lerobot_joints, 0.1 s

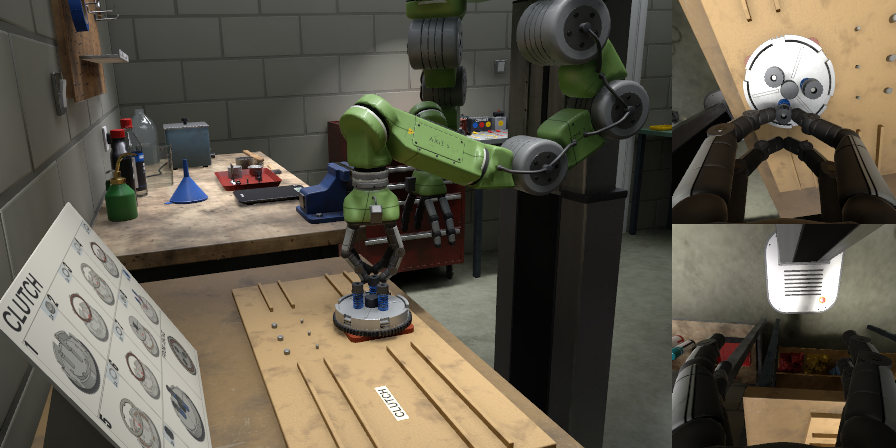R joints -48 -53 22 145 116 152 74, 149 -121 56, 0 0 -100, 0 100 0, 126, tips 18 -74 147, 18 74 147, -18 74 147, -18 -74 147. L joints -8 -37 84 66 62 -150 -131, 418 147 91, 0 0 -100, 93 -36 0, 14, tips 18 14 146, 18 -16 146, -18 -6 144, -18 6 144. Torso joints 732. Base. Camera 819 993 430, -36 -90 -26, -92 38 -4
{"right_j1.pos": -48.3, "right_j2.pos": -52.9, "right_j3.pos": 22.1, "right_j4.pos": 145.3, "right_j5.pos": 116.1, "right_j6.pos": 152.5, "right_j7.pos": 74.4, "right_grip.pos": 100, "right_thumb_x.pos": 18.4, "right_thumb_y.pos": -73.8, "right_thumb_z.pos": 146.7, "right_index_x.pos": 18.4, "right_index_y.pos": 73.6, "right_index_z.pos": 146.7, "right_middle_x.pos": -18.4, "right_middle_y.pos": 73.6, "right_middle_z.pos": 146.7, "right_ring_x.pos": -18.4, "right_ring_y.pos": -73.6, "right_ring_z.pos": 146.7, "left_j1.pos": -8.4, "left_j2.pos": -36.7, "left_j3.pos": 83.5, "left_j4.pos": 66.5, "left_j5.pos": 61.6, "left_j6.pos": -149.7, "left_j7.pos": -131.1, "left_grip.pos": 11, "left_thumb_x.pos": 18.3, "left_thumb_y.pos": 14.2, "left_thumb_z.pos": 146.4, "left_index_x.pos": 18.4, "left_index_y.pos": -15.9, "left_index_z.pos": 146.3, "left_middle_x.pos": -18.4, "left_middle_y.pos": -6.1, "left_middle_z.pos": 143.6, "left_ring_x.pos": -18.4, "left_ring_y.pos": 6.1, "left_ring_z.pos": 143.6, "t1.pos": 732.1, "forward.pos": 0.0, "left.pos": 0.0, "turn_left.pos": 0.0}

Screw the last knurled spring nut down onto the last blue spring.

{"right_j1.pos": -48.3, "right_j2.pos": -53.4, "right_j3.pos": 23.0, "right_j4.pos": 145.1, "right_j5.pos": 115.5, "right_j6.pos": 153.2, "right_j7.pos": 73.8, "right_grip.pos": 100, "right_thumb_x.pos": 18.4, "right_thumb_y.pos": -73.8, "right_thumb_z.pos": 146.7, "right_index_x.pos": 18.4, "right_index_y.pos": 73.6, "right_index_z.pos": 146.7, "right_middle_x.pos": -18.4, "right_middle_y.pos": 73.6, "right_middle_z.pos": 146.7, "right_ring_x.pos": -18.4, "right_ring_y.pos": -73.6, "right_ring_z.pos": 146.7, "left_j1.pos": -7.8, "left_j2.pos": -36.8, "left_j3.pos": 80.6, "left_j4.pos": 71.4, "left_j5.pos": 65.6, "left_j6.pos": -154.5, "left_j7.pos": -155.7, "left_grip.pos": 0, "left_thumb_x.pos": 18.3, "left_thumb_y.pos": 5.2, "left_thumb_z.pos": 143.1, "left_index_x.pos": 18.4, "left_index_y.pos": -1.3, "left_index_z.pos": 141.4, "left_middle_x.pos": -18.4, "left_middle_y.pos": -1.2, "left_middle_z.pos": 141.4, "left_ring_x.pos": -18.4, "left_ring_y.pos": 0.1, "left_ring_z.pos": 141.1, "t1.pos": 730.2, "forward.pos": -0.1, "left.pos": 0.0, "turn_left.pos": 0.0}
